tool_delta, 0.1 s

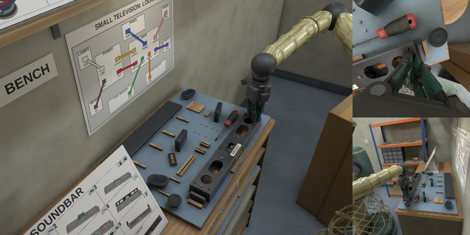R 310 809 1028, 0 100 0, 93 0 36, 8. Base. Camera 897, 0 62 78, 100 1 0

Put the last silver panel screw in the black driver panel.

R501495500500500551492 B500500500
